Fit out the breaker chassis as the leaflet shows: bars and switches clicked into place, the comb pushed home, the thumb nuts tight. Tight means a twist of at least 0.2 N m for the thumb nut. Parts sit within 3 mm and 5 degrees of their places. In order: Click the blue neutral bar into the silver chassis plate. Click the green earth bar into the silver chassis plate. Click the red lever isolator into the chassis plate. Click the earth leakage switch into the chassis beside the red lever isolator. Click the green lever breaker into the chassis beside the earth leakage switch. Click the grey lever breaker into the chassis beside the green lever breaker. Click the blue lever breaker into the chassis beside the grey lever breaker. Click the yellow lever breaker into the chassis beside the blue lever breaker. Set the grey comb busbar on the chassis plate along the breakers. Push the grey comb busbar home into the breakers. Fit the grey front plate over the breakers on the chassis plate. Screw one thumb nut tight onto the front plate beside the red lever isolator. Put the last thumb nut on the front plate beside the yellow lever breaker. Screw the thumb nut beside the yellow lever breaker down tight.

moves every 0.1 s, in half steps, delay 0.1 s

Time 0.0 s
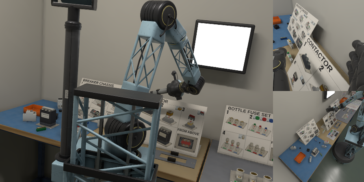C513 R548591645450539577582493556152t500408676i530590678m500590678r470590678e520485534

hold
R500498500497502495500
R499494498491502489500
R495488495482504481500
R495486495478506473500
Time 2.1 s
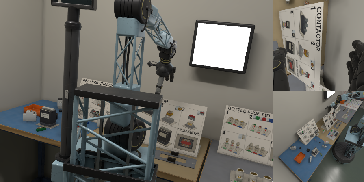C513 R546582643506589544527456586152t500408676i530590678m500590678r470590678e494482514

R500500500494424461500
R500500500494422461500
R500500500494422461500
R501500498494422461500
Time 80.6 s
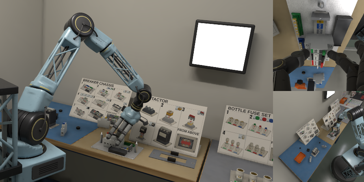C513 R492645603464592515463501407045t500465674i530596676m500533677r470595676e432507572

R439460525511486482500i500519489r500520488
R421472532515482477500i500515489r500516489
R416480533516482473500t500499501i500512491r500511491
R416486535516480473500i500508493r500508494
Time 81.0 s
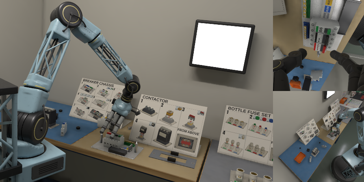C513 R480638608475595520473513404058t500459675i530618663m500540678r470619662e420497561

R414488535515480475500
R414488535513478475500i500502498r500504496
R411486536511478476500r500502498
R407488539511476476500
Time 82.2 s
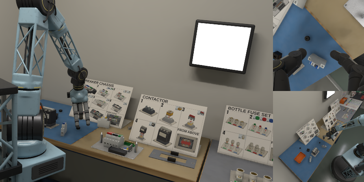C513 R426632632502594534536531412059t500458676i530624657m500540678r470624657e397485531

R488500505499426473500
R500500500499414466500
R501500498499412466500
R501500498497410466500
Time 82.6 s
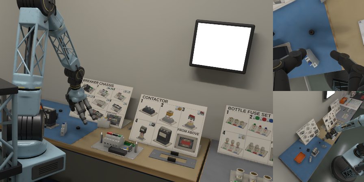C513 R423632633502594535574522436059t500458676i530624657m500540678r470624657e397484531

R502500501497410466500
R500500500497410466500
R500500500497412466500
R501498498497412466500
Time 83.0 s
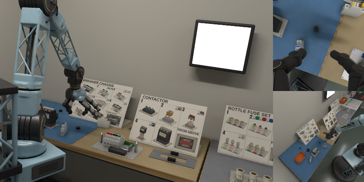C513 R423632633503594534600499495059t500458676i530624657m500540678r470624657e399484531

R500500500498412468500
R500500500498414468500
R501500498498416468500e500500500
R500498500496416468500
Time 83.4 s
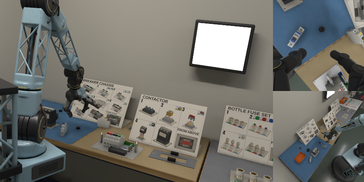C513 R423632633503594535576475560059t500458676i530624657m500540678r470624657e401484530

R500500500496414468500
R502500501499414466500
R501500498499414466500
R499498498498414468500
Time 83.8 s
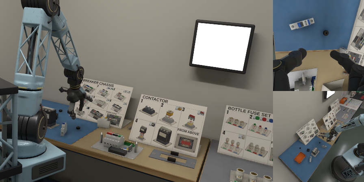C513 R423632633503594535520465591059t500458676i530624657m500540678r470624657e401484530

R500500500496416468500
R502500501496418468500
R500500500498418468500
R483500508499432475500
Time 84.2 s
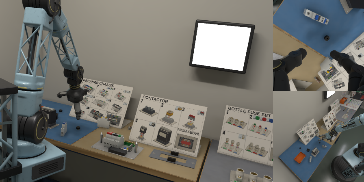C513 R423632633503594535457470585059t500458676i530624657m500540678r470624657e403484529

R460500518500456485500
R429498533501468490500
R408498539502468492500
R395496544502462492500
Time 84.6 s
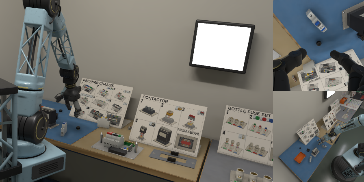C513 R413632637502593536428476566059t500458676i530624657m500540678r470624657e403484531

R392496547500462492500
R392494547501462490500
R392490547501462490500
R392488547501462490500
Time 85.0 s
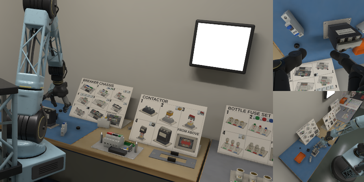C513 R391631647499593537412482544059t500458676i530624657m500540678r470624657e399486537

R394486548498462491500
R394484548496462491500e472516540
R394480546497462489500
R392478545497462489500
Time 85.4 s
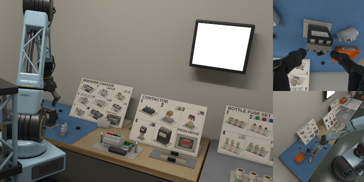C513 R369628657496594534402489518059t500458676i530624657m500540678r470624657e394489545

R394478546497464489500
R398492547496464491500
R399516545496464491500
R422542535496472493500
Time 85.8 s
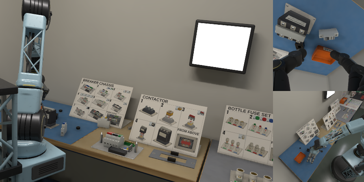C513 R350625665496595530400497495059t500458676i530624657m500540678r470624657e388493555

R453560520497484497500
R481560507500494500500
R498548501
R501530498
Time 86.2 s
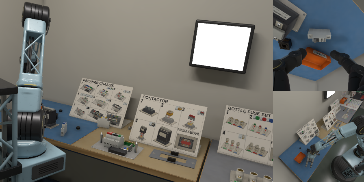C513 R338636670495596527402500482059t500458676i530624657m500540678r470624657e383500567

hold
hold
hold
R500504500
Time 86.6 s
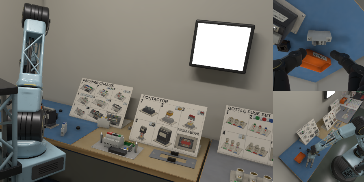C513 R338639670495596528402500482059t500458676i530624657m500540678r470624657e382501569

R500528500
R498552499
R498558499498498499500
R500544500
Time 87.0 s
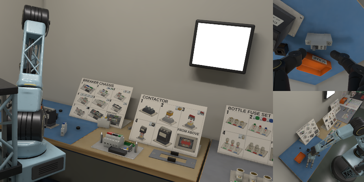C513 R338644670495596528402500482059t500458676i530624657m500540678r470624657e381503572

R502522499500500500500
hold
hold
hold
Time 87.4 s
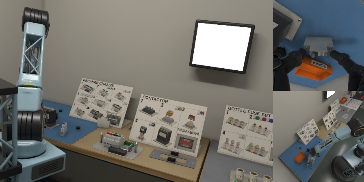C513 R338650670495596527402500481059t500458676i530624657m500540678r470624657e380505575

R500504500t500502500m500499500
R500506500t500506500m500495500
R500506500t500509500m500492500
R500504500t500511500m500489500
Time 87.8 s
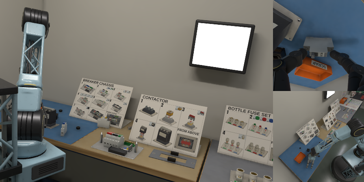C513 R338651670495596527402500481054t500461676i530624657m500538678r470624657e380506575

Rt500504499m500495499
Rt500515496i500496504m500479494r500495504
Rt500527490i500493506m500461483r500493506
Rt500536484m500449473r500493506
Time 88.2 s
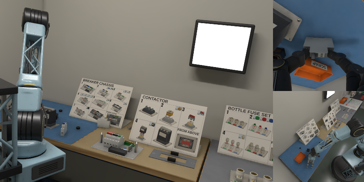C513 R338651670495596527402500481041t500467676i530624658m500531677r470624658e380506576

Ri500492506m500450474r500492506
Rt500536485i500492506m500449473r500492506
Rt500535485i500492506m500448473r500492506
Ri500492505r500492505
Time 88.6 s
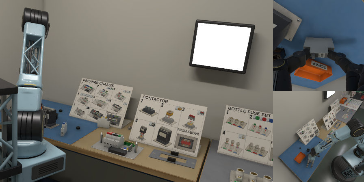C513 R338651670495596527402500481038t500469675i530613666m500530677r470613666e380506576

R500494500i500492505r500492505
R500470500i500492505r500492505
R502440501499502502500i500492505r500492505e508476469
R506410500499508502500e515466454
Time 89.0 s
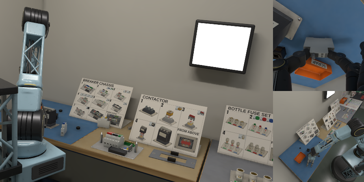C513 R338648670495596527402500481038t500469675i530604672m500530677r470604672e380505575

R513392499499514504500e521462446
R524388494501518504500
R541390488500522506500
R555398482500524506500
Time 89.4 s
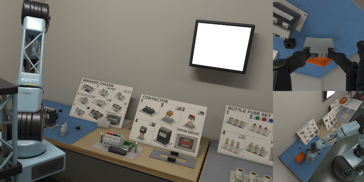C513 R340629670495596528401498489038t500469675i530600675m500530677r470599675e384498564

R564404478500524506500
R571408474500524506500
R574410472500524506500
R574414470500524506500
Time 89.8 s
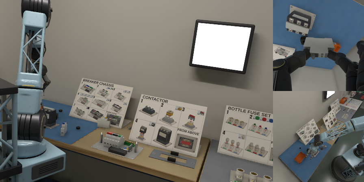C513 R354607665495595530401492508038t500469675i530599675m500530677r470599675e391490548

R574416470501524504500
R577418469501526504500
R581422468500528506500
R590436464500532506500
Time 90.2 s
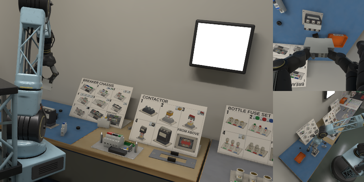C513 R368592660496595531403489523038t500469675i530599675m500530677r470599675e395485532

R596450460500534506500
R601472455500536506500
R604490454500538506500
R604514454500538506500
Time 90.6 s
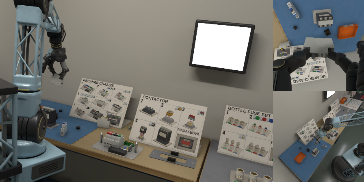C513 R390581650500594533414483548038t500469675i530599675m500530677r470599675e398482518

R599532454500538506500
R593550457499536504500
R590560458499536502500
R586564459499534502500
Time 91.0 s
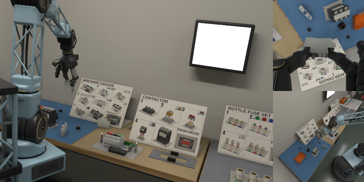C513 R408587642503594533429479567038t500469675i530599675m500530677r470599675e399482511

R586566457501534502500
R586566459501534502500
R586566459501534502500
R586562457499534502500
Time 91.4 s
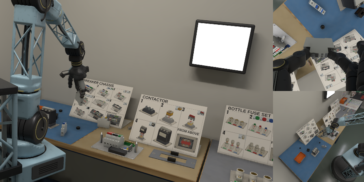C513 R426601634509594532448477582038t500469675i530599675m500530677r470599675e400482511

R591558456499534502500
R593552457497534503500
R595546455495534503500
R597538454496534501500
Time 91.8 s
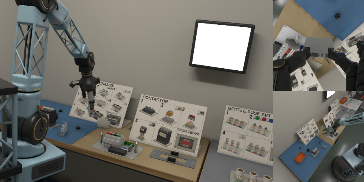C513 R446614624514595528472477593038t500469675i530599675m500530677r470599675e403482515

R600532453494536500500
R604524454490536499500
R605518456487536501500
R605508456486534498500
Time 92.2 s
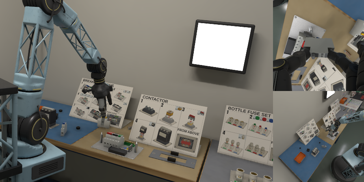C513 R467621614519596518497482598038t500469675i530599675m500530677r470599675e407483521

R606502454484534498500e521512545
R608500455483534495500e521514551
R603506457483534493500
R589532464483532493500
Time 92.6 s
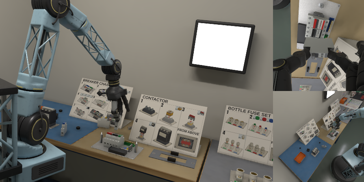C513 R489622604523597503521493597038t500469675i530599675m500530677r470599675e412485530

R566560472485528494500
R527574491489518495500
R495570505495508495500
R479554509
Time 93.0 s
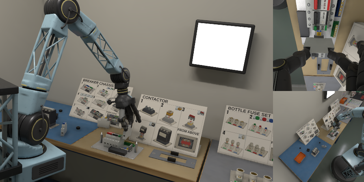C513 R500632599524596490537500593038t500469675i530599675m500530677r470599675e419490545

R483538508
R493518504
R496506501
hold
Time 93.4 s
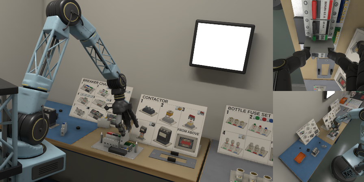C513 R497641600526596490538500593038t500469675i530599675m500530677r470599675e419493551

hold
R495506505499498502500
R488516507501496502500
R490524506
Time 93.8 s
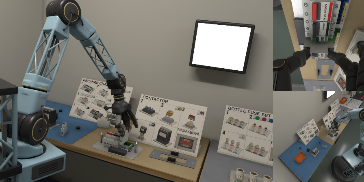C513 R496642601525596490537500593038t500469675i530599675m500530677r470599675e419493551

R496528501
R498528499
R498526501
R500518500
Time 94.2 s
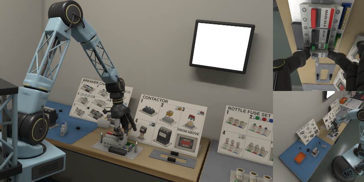C513 R495648602525596491536500593038t500469675i530599675m500530677r470599675e420494555

R500512500
R500512500
R500512500
R502514501
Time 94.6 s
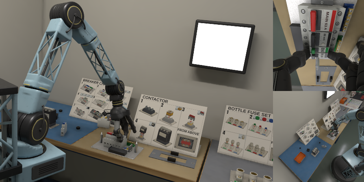C513 R495650601525596491536500593038t500469675i530599675m500530677r470599675e421496557

R502518501
R502522501
R504524501500500500500
hold
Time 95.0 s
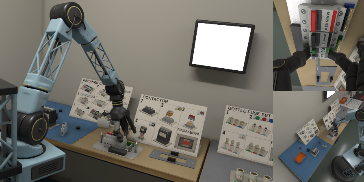C513 R495650601525596490536500593037t500470674i530599675m500530677r470599675e422496558

hold
hold
R502512501t500518494m500471490
R500500500500498500500t500499500m500499500
R500498500m500500501
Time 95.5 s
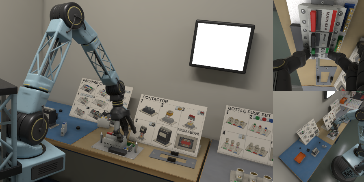C513 R495650601525596490536501593038t500469674i530599675m500530677r470599675e422496558

R500496500499500502500
R500492500t500501500m500501500
R500486500500500500500t500500499
R498466499t500496499i500502499m500504499r500502499
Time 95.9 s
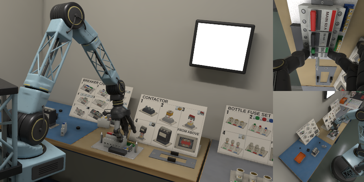C513 R495650601524597490536501593043t500466675i530599675m500532678r470599675e422496557

R489448501502498501500t500490500i500513492m500509500r500513492
R462442510508494500500t500487501i500514491m500512500r500519488
R430450520515490500500t500486502i500514491m500513501r500518487
R409462529516488500500t500487501i500512491m500512501r500512491
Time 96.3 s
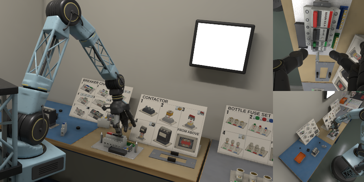C513 R492641602524597492534499594057t500460675i530608670m500539677r470609669e418492549

R402472531516486500500t500490500i500511491r500508493
R399480535514486502500i500506495m500505500r500506495
R397484534512486501500i500505496
R399486535510488501500i500505496
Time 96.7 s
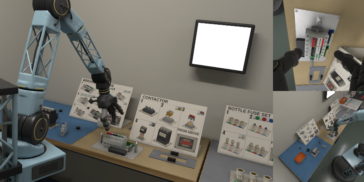C513 R473634609525597506525488596080t500447676i530619662m500551678r470622659e410486536

R400490533508488500500i500504496r500501499
R399494535506488502500
R397500534502486501500
R399502537498488499500
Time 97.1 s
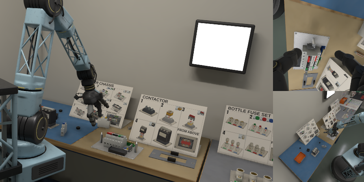C513 R452632616525596514516482597083t500446675i530623658m500552678r470624657e404484530

R399504537495488496500
R399510537493490496500
R397516536489490493500
R397518536486490490500e459516559
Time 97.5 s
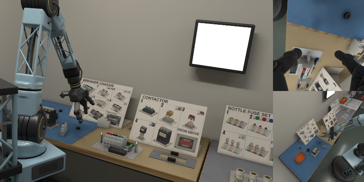C513 R431633624526596513508485599083t500446675i530624657m500552678r470625657e400485533

R399520537485490488500
R412520532485492488500
R429518526486494490500
R449514519489496493500
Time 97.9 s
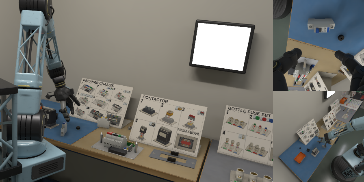C513 R413636630532594506501493600083t500446675i530624657m500552678r470625657e391489546

R463510513493498494500
R482504505
hold
hold
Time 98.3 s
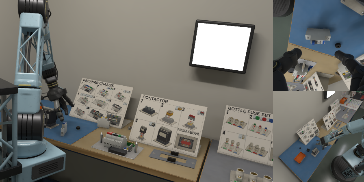C513 R403639634538593500499500600083t500446675i530624657m500552678r470625657e387492553

hold
R502522499t500502501m500498500
R503542497499498502500t500506501m500495500
R503552497t500509500m500491500
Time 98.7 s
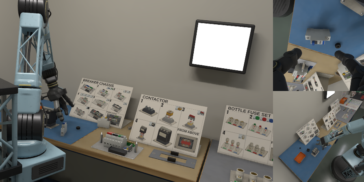C513 R403640633537593500499500600082t500446675i530624657m500552678r470625657e387492553

R502546499t500511500m500489500
R503536497t500512500m500488500
R500524500t500512500m500488500
R500512500t500512500m500488500
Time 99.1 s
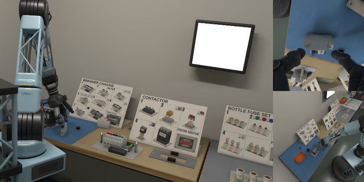C513 R404650633537593500498501600062t500456676i530624657m500541678r470625657e385495560

R500506500t500512500m500489500
Rt500509498i500498502m500487497r500498502
Rt500521493i500494505m500469488r500493506
Rt500532486i500493506m500452475
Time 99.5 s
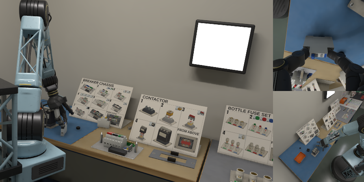C513 R404651633537593500498501600041t500466676i530624657m500531679r470624657e385496561

Rt500528489i500492506m500458480r500492506
Ri500492506m500458480r500492506
Rt500530488i500492506m500453477r500492506
Rt500534485i500492505m500449472r500492505
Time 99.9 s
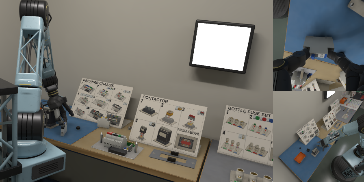C513 R404652633537593500498501600038t500468675i530616664m500530677r470616664e385496561

Ri500492505r500492505
R500494500i500492505r500492505
R502472499t500533486i500492505r500492505
R509448496502502501500i500492505r500492505
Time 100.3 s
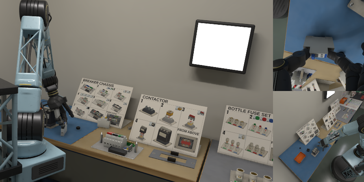C513 R404651633537593500498501600038t500469675i530606670m500530677r470606671e385496561

R537436485509504505500i500492504r500494503
R567436475514506510500
R590444464515506512500
R599454465516508511500i500497501r500498501
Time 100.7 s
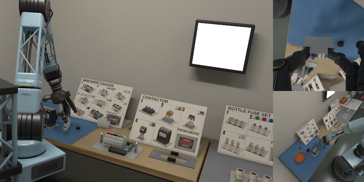C513 R408642632535594504499496600038t500469675i530598675m500530677r470599675e391490548

R599462465516508511500
R601464465514508510500
R604468462511510507500
R603472464507510504500
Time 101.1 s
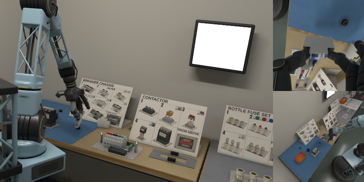C513 R430632624526595514506484599038t500469675i530594676m500530677r470596676e399485532

R601480463504510501500
R601482465502510499500
R603486464499512498500
R603490464497512497500
